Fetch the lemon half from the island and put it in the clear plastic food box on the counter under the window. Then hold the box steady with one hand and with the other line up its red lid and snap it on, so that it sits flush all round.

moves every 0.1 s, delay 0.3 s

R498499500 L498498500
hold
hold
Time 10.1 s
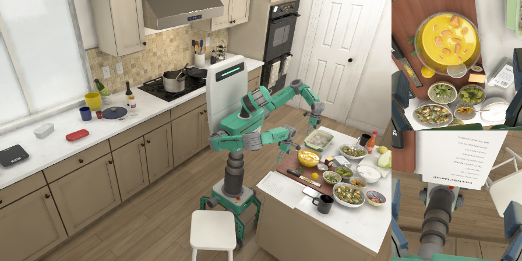C532 R650794625500600500431500427116e581725578 L721787697500600500569500573116e709730780

hold
R499498500
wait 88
R511506503499496498494
R525514506498492496485
R537521510498489495500 L500499500
R545524511497487493475
R548527512497486492500
R549527513497486492480
R549527512497485492500
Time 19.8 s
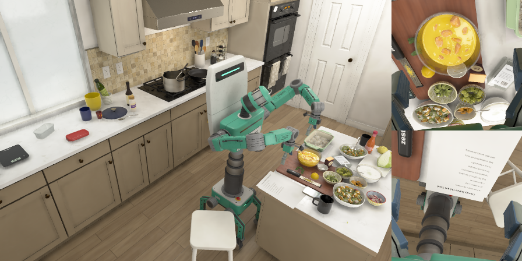C532 R660799627504600498439501421116e588729582 L721787696500600500569500573116e709730780

R549526512497485491495
R548526512497486491500
R548526512497486491500
R549526513497485492500
R547526512497485492500
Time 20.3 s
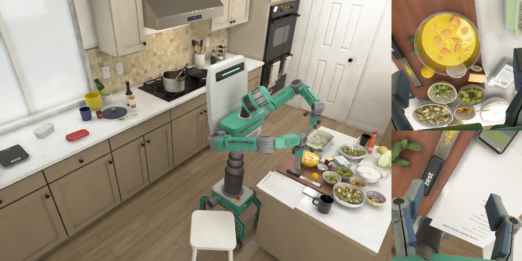C532 R687814634518598496463503407077e606742592 L722787697500600500569500573116e709730780

R540522510497488492500
R530516507497491493500
R516507504
R505501501500498498500
hold
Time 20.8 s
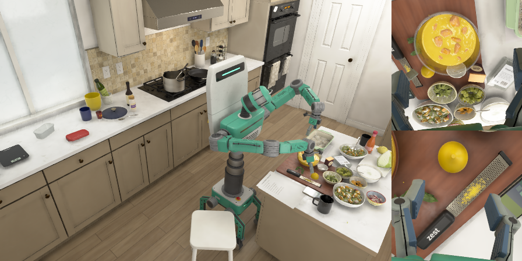C532 R712829640531595497487501401077e619759607 L722787697500600500569500573116e709729780

R498498500
hold
hold
R498497500
R497496500
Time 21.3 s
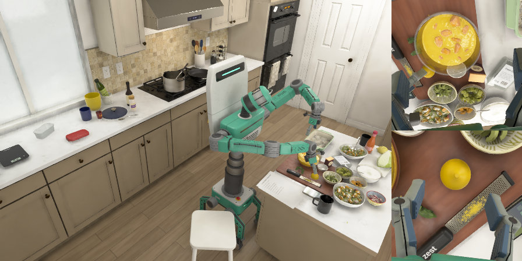C532 R717831641534594498492500400077e621762610 L722787696500600500569500573116e709729780

hold
hold
hold
hold
hold
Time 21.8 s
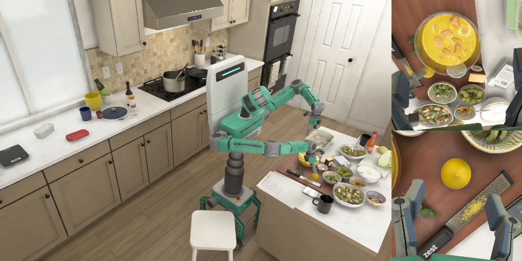C532 R717831641534594498492500400077e621762610 L722787696500600500569500573116e709729780

hold
hold
hold
hold
hold
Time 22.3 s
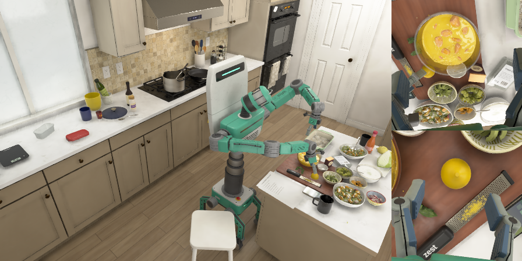C532 R717831641534594498492500400077e621762610 L722787697500600500569500573116e709729780

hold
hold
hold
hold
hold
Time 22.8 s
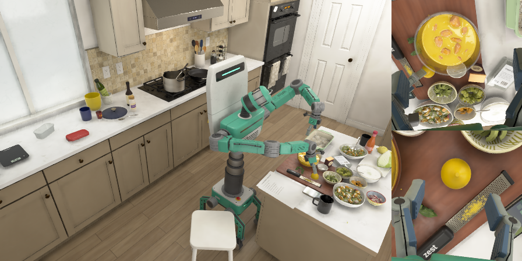C532 R717831641534594498492500400077e621762610 L722787697500600500569500573116e709729780

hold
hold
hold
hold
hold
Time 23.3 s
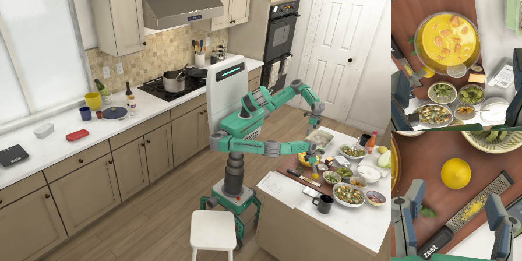C532 R717831641534594498492500400077e621762610 L722787697500600500569500573116e709729780

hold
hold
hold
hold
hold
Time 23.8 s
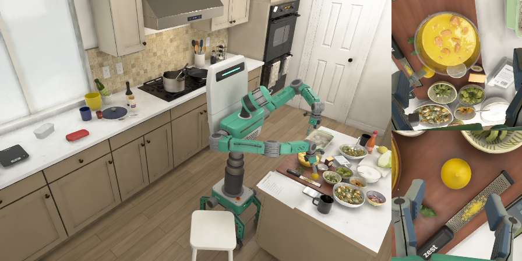C532 R717831641534594498492500400077e621762610 L722787697500600500569500573116e709729780

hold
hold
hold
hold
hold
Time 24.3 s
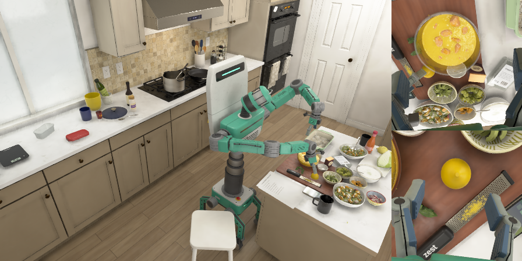C532 R717831641534594498492500400077e621762610 L722787697500600500569500573116e709729780

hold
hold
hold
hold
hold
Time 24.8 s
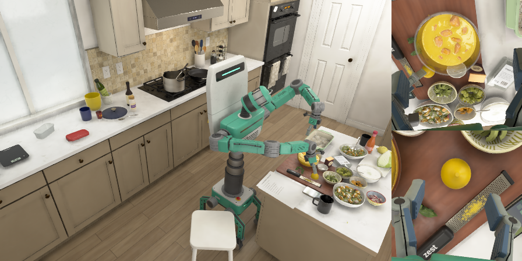C532 R717831641534594498492500400077e621762610 L722787697500600500569500573116e709729780

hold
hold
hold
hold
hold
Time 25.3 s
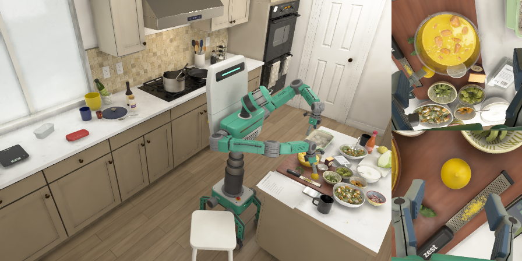C532 R717831641534594498492500400077e621762610 L722787697500600500569500573116e709729780

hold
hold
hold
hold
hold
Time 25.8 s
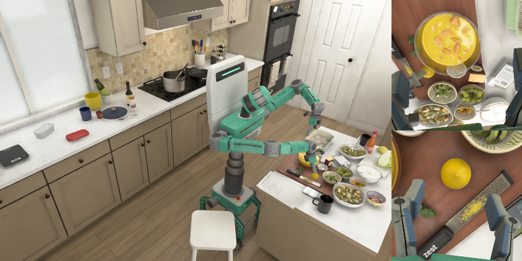C532 R717831641534594498492500400077e621762610 L722787697500600500569500573116e709729780

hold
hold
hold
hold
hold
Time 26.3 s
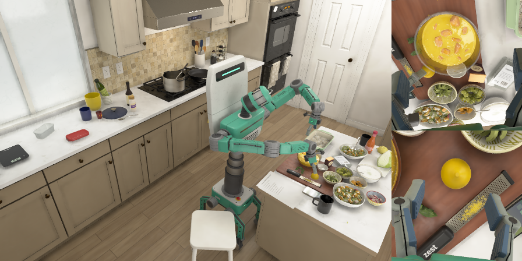C532 R717831641534594498492500400077e621762610 L722787697500600500569500573116e709729780

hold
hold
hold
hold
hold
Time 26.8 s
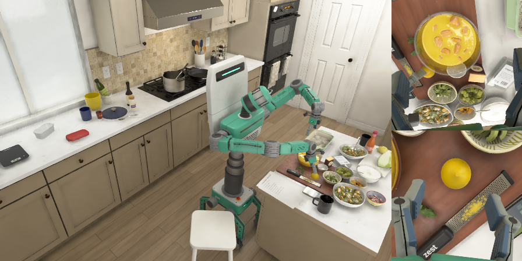C532 R717831641534594498492500400077e621762610 L722787697500600500569500573116e709729780

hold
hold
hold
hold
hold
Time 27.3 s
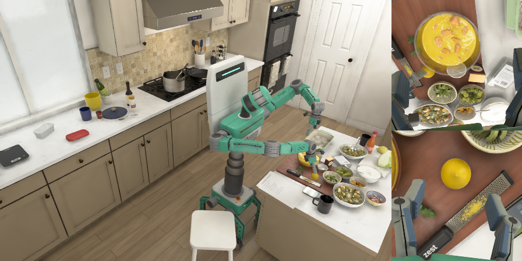C532 R717831641534594498492500400077e621762610 L722787697500600500569500573116e709729780

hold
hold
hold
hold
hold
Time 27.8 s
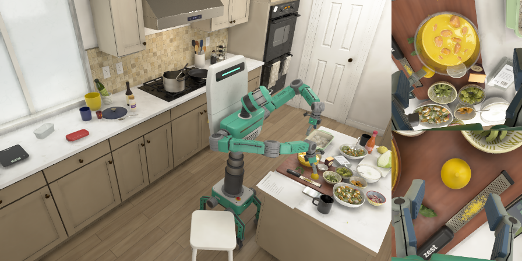C532 R717831641534594498492500400077e621762610 L722787697500600500569500573116e709729780

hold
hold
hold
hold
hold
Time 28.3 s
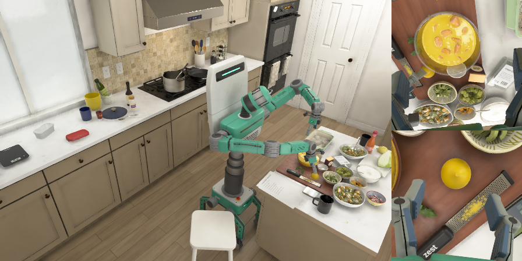C532 R717831641534594498492500400077e621762610 L722787697500600500569500573116e709729780

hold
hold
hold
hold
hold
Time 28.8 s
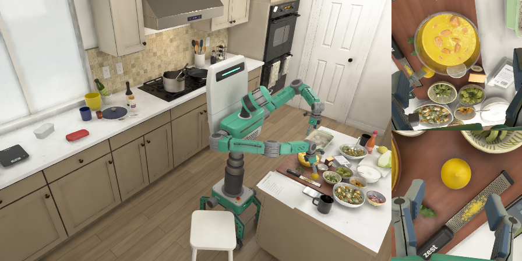C532 R717831641534594498492500400077e621762610 L722787697500600500569500573116e709729780

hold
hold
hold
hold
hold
